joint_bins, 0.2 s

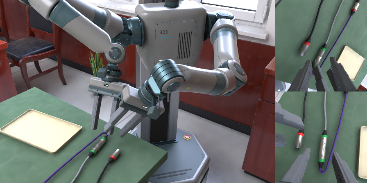R joints -32 132 23 140 -105 63 119, 483 -377 68, 34 -26 -91, -61 -79 0, 52. L joints 79 -19 -57 57 86 -88 70, 554 -341 110, -26 -54 -80, 6 -84 54, 44. Torso joints 546. Camera 1249 -421 659, -84 18 -51, 22 98 -1

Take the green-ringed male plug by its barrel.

128 128 128 128 128 128 128 47 128 128 128 128 128 128 128 88 128
